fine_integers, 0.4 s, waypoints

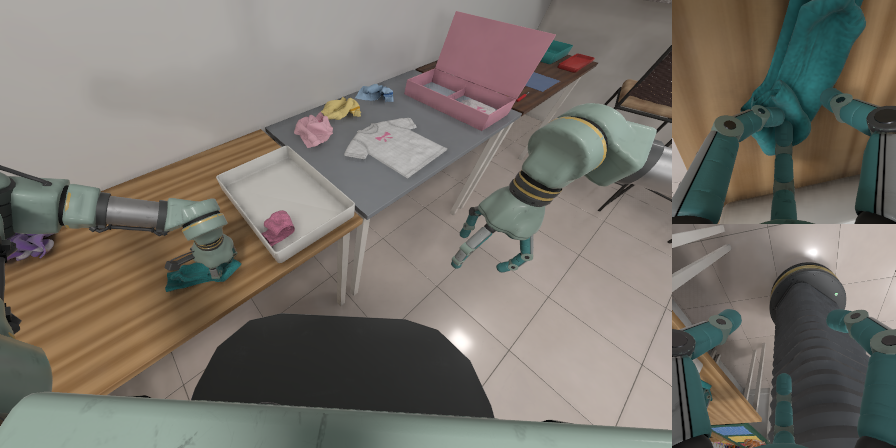R 377 -259 1000, -10 14 -98, -99 -6 10, 89, tips 0 -53 147, 46 26 146, -46 26 147. L 425 342 806, 8 23 -97, 30 92 24, 27, tips 0 47 147, 7 -4 145, -7 -4 145. Base. Head 3 52. Camera 101 3 1426, 62 3 -79, 5 -100 0
37676,-25872,99975,-22434,21373,2717,8949,0,-5284,14677,4555,2638,14639,-4572,2631,14682,42490,34170,80612,4871,30387,3724,2671,0,4695,14727,744,-411,14513,-737,-446,14514,0,0,0,489,9002

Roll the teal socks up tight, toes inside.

37689,-25877,99968,-22436,21387,2707,9000,0,-5308,14677,4564,2695,14624,-4582,2688,14668,42459,34345,81390,4871,30441,3703,3572,0,5463,14643,971,-598,14664,-1031,-566,14658,6,-4,-1,483,9000
